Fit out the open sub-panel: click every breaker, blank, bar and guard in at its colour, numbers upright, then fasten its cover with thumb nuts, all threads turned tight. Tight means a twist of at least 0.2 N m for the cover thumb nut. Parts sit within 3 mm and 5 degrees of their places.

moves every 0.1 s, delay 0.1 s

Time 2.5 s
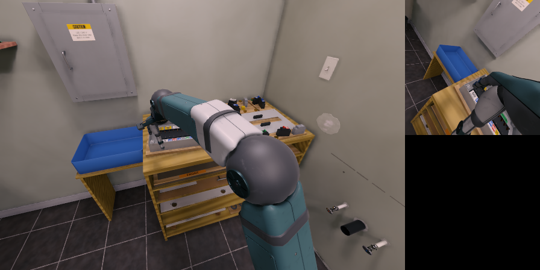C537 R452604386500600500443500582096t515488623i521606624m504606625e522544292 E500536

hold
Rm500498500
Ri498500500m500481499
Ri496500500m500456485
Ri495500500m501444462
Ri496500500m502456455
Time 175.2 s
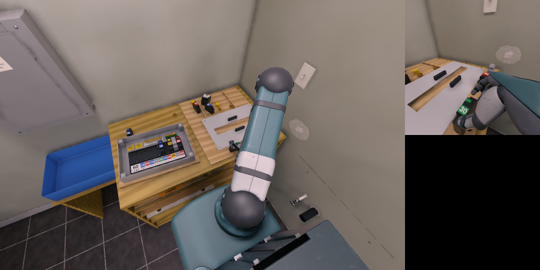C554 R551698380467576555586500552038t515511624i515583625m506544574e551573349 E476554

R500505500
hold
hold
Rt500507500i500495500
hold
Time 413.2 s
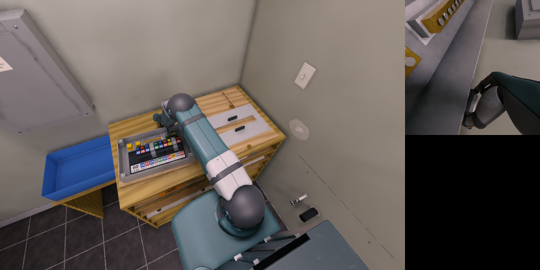C554 R435704436517569570403500524030t515515624i515576626m506544567e483595349 E476554

R500498504477518509500
R500498505476522511500
R500499505477524512500m500501499
R501499505480526514500
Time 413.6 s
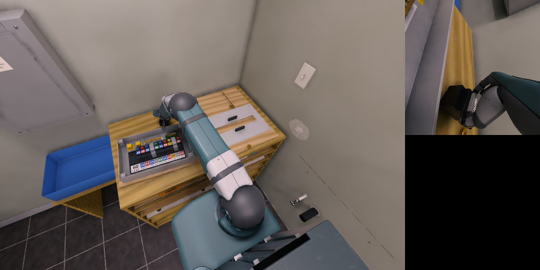C554 R434704437521589540412499548030t514515624i515576625m506544564e484595350 E476554

R502500504483527515500
R503500503485528516500
R504500503487529517500
R504501503489529518500
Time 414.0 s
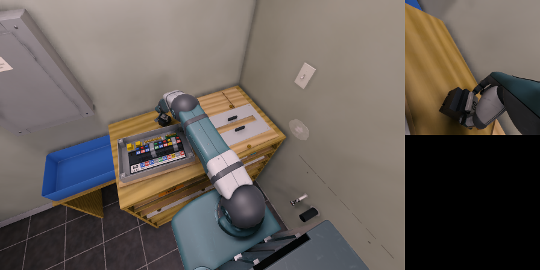C554 R434704437509599508437499578030t513515624i515576626m506545563e486598352 E476554

R504501502491528518500
R505502501493528520500t504508500
R505502500495528521500
R505503499497527523500
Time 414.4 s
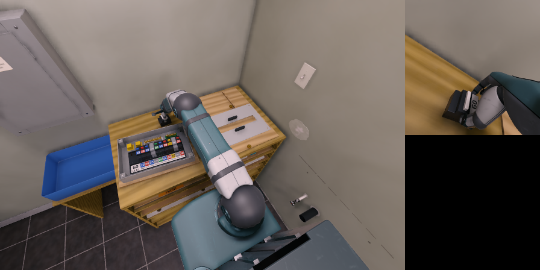C554 R435704437487599496469500595030t513515624i515576626m506545563e488597352 E476554

R505503499499526525500
R505504498501524526500
R505504497503520526500
R504504497504515521500
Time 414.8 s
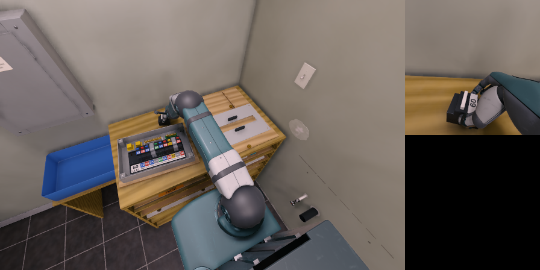C554 R435704437449586506512500599031t515514625i515576626m506545563e489596353 E476554

R503503498503510515500
R501502500502505508500
hold
hold
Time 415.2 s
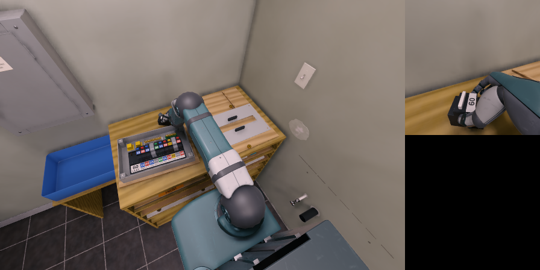C554 R436704437433572518527500596031t516514625i515576626m506545563e489598353 E476554

Rt500507499i500495499
Rt500503500i500498500
Rt500499500i500501500
R500500500t500497500i500504500
Rt500495500i500506500
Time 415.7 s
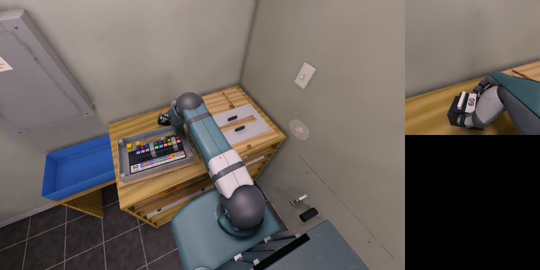C554 R436705437433571519527500596033t516512625i515576626m506545563e489598353 E476554

R500500500t499493500i500510500m500499505
Rt499497500i500507500m500500506
Ri500504500m500500507
Rm500500506
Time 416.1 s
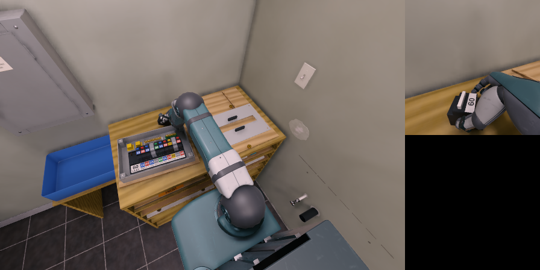C554 R436705437433571519527500596042t516507625i515585626m506544567e489598353 E476554

Rt500501500m500499505
hold
Ri500499500m500500502
hold
R500498500
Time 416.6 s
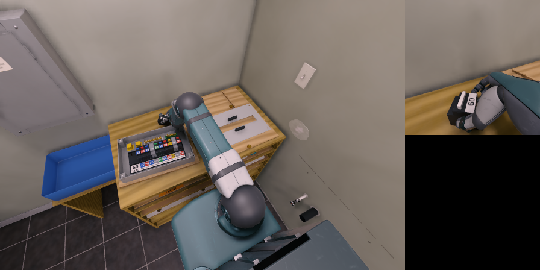C554 R436705437433571519527500596041t516508625i515585626m506543574e489598353 E476554

R500491500
R500483500501499499500t500502500i500499500
R499479500504494493500t500501500i500496500m500500499
R498479500507488485500t500502500i500499500m500500501
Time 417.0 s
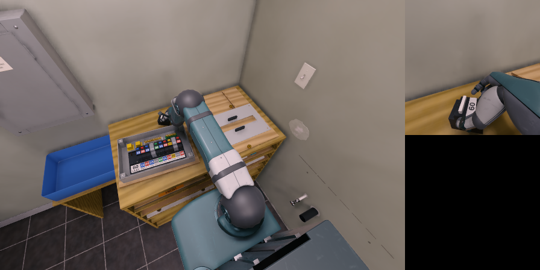C554 R436700437434572519526498597040t516509625i515584626m506544574e489595353 E476554

R497485500510483479500i500497500m500500499
R497492499513480476500i500501500m500500501
R496497499514479475500i500497500m500500499
R496499498514479475500i500502500m500500501
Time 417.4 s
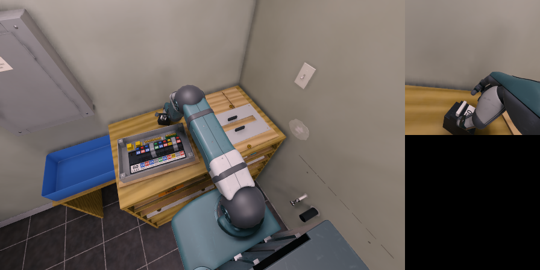C554 R436695437454587518497478598038t515510625i515582626m506544574e490589351 E476554

R496499498514479475500
R496499498514479475500
R496500498514479475500
R496501497514479475500
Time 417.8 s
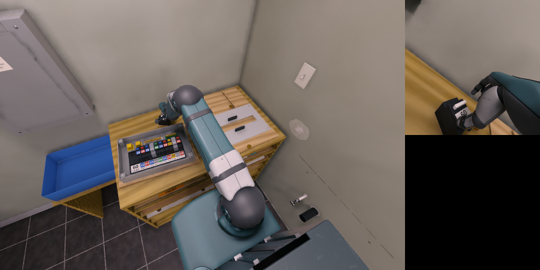C554 R435695437481594527458467585038t515510625i515584626m506544575e488588350 E476554

R497501497514479475500
R497501497514479475500
R497501497515479475500
R497502496515479475500
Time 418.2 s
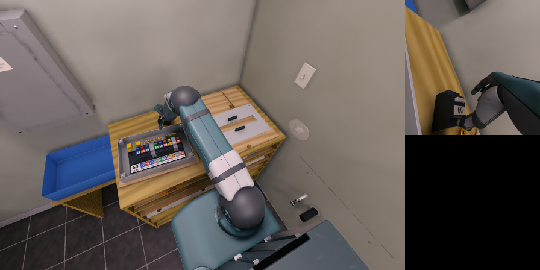C554 R435695436504589544424474560038t515510625i515584626m506544575e486588349 E476554

R498503496515479475500
R499503497515480477500
R499502498512485482500
R500501498508490488500
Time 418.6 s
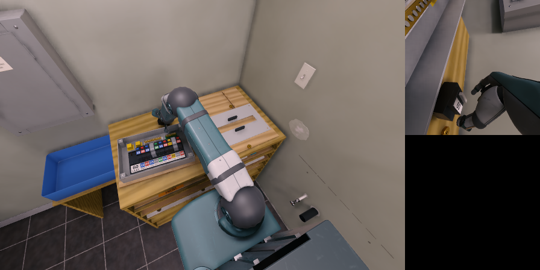C554 R435696436516573566405494530038t515510625i515584626m506544575e485588348 E476554

R500501499504495494500
R500500500501498498500
R500500500
hold
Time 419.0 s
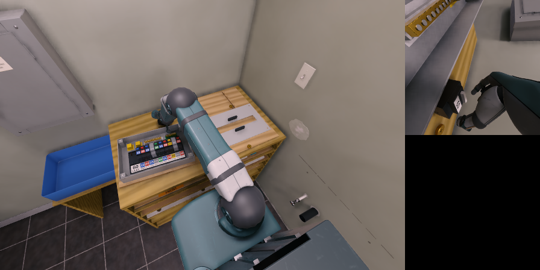C554 R434696436517569571403500524038t515510625i515584626m506544575e484588347 E476554

R500501500t500498500
R498507500t500503500i500496500m500500499
R497514500t500501500i500499500
R497516500t500503500i500497500
R498514500t500500499i500501500
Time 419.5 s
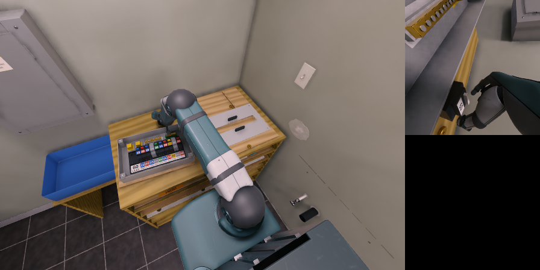C554 R434699436517569571403500524036t515511625i515582626m506544574e483591348 E476554

R500508499
hold
R500500500m500500501
Rt500505500i500495500
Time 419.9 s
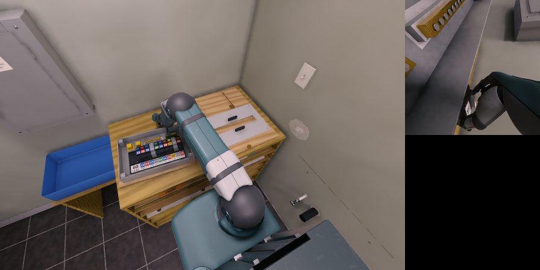C554 R433703435517569571403500523037t515511624i515582626m506544574e483594349 E476554

hold
Ri500495500
Rt500504500i500495500
Rt500504500i500495500
Ri500495500
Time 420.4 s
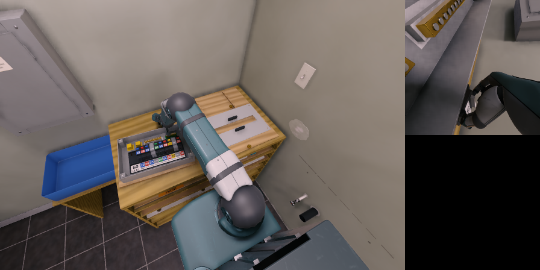C554 R433703435517569571403500523029t516516624i515576626m506544575e483594349 E476554

Rt500502500i500497499m500500499
Rt500506500i501493499m500500497
Rt500510499i501489498
Rm500500497
Rt501511498i501488498m500500497
Rm500500497
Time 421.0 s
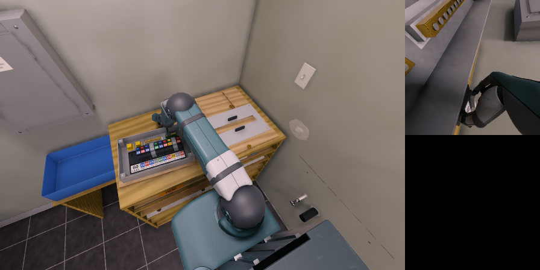C554 R433703435517569571403500523027t515517625i515574625m506544571e483594349 E476554

Rm500500497
Rm500500497
hold
Rm500500497
R500503500498501500500
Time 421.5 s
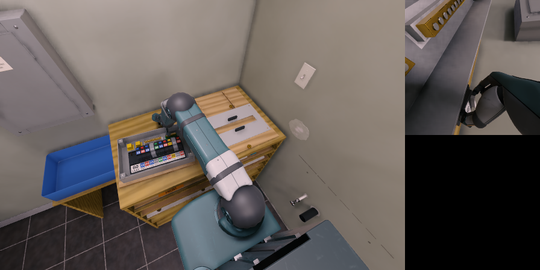C554 R433703435517569571403500523026t516518624i515574625m506544567e483594349 E476554

R500506501496502501500m500500497
R501505502488507504500
R500504504480513506500
R500503506476518509500m500501498
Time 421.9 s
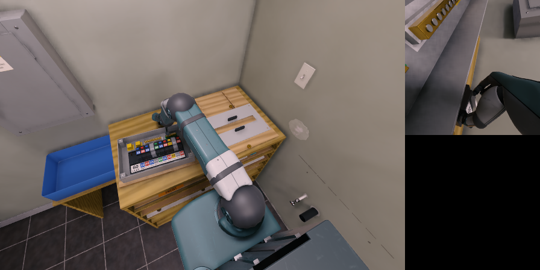C554 R433703436517572567403499526026t514518624i515574625m506544565e483595349 E476554

R501503506476521510500
R503503505478523511500
R504504505480525512500t505512499i501490499
R504505504482526513500
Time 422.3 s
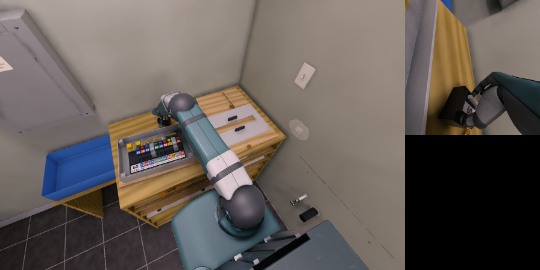C554 R433703437519593532416499554027t512517624i515574625m506545562e484596350 E476554

R505505504484527514500
R506505503486528515500
R506506503488528516500
R506506501490528517500
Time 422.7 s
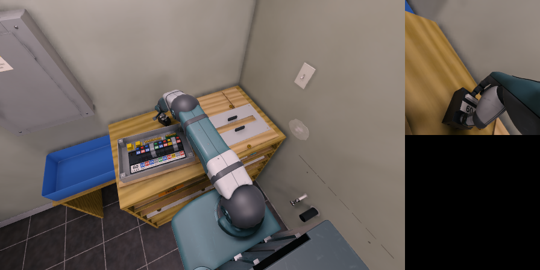C554 R433703438506600505442499582027t513517624i515575625m506545562e486599352 E476554

R506506500492527518500t506511498
R506507499494527519500
R506507499495526521500
R506508498497525522500
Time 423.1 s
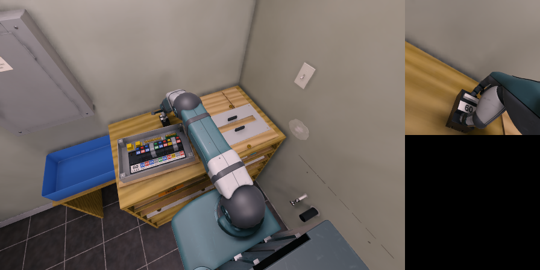C554 R434703438479598496478499597027t514518624i515575626m506545562e487597353 E476554

R506508497499524524500
R506509496501522525500
R506509496502519524500t501511499
R504508496502514520500
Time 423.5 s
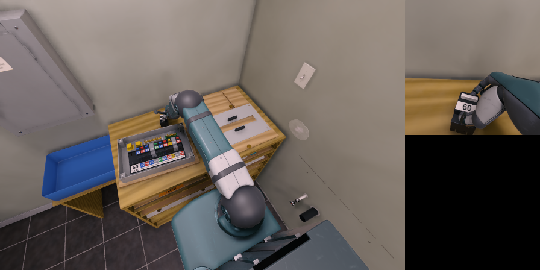C554 R435703438452587505508498600027t517518624i515575626m506545562e489595353 E476554

R503507497501509514500t500508499i500491498
R502504498500505507500t500503500i500497500
R501500499t501499500i500501500
Rt501496500i500503500
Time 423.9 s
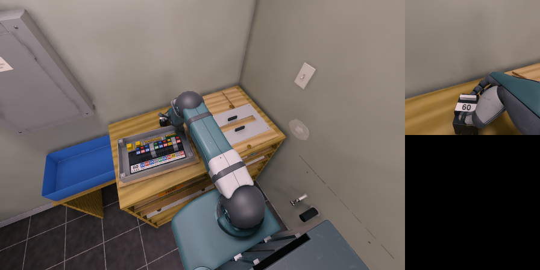C554 R436703437433572519526499597027t517518624i516575626m506545562e489596353 E476554

R500500500499500499500
R499499501498496493500
R497498502497491487500t500500499
R495497502497489484500t500501500i500502500m500499502
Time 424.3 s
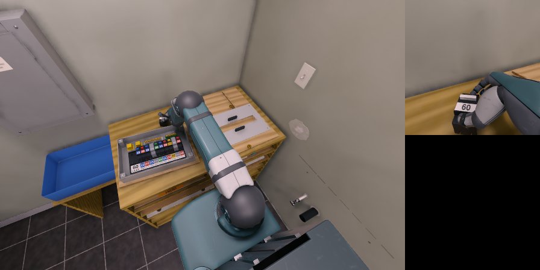C554 R436703437434573518526500597032t517515624i516577626m506545562e489595353 E476554

R495497502497489485500t498506500i500495500m500499512
R497498502498493490500
hold
Rt499501500i500498499
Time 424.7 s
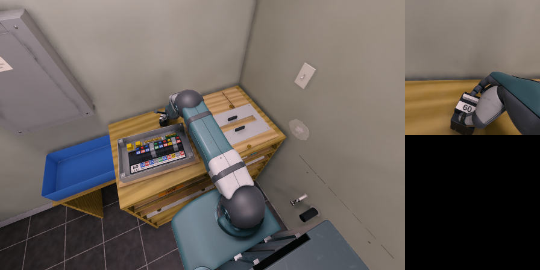C554 R435702437450586505511500599027t516517624i516576626m506543571e489594352 E476554

Rt499504500i500495499m500500499
R500500500500500500500t500509499i500491498m500500497
R500499500t500510499i500489499
R500493500t500511498i501489498m500500497
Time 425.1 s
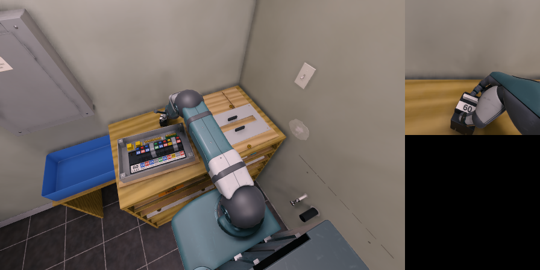C554 R435702437450587505510500599027t516517624i515575625m506544573e489594352 E476554

R500487500m500500497
R500481500t501511498m500500497
R501480499m500500497
R501487500
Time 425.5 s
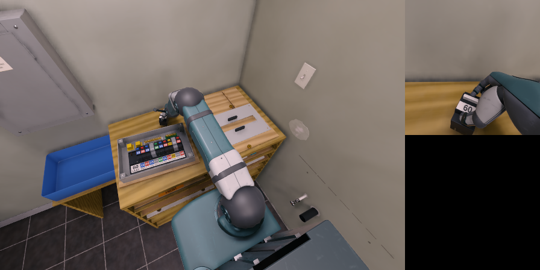C554 R435699437451587505510500599026t515518624i515574625m506544569e489591351 E476554

R500495500m500500497
hold
hold
R499490497m500500497
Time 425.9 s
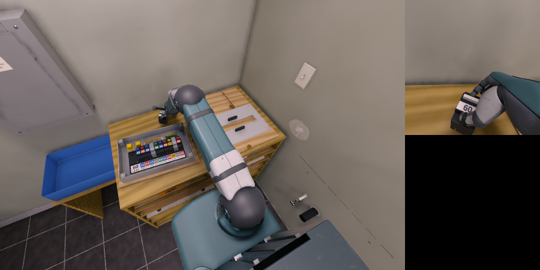C554 R435695437451587505510500599026t515518624i515574625m506544566e490588350 E476554

R497480492500499500500
R490470478500497500500
R483466463500495500500
R476466450499493500500
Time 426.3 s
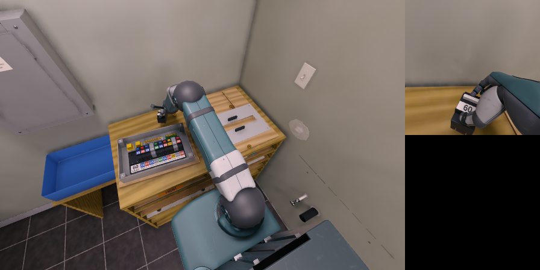C554 R434690435450587504509500600026t515518624i515574625m506544563e490581347 E476554

R473470443499492501500
R471474440499491501500
R470475438498491500500
R469475437498490500500
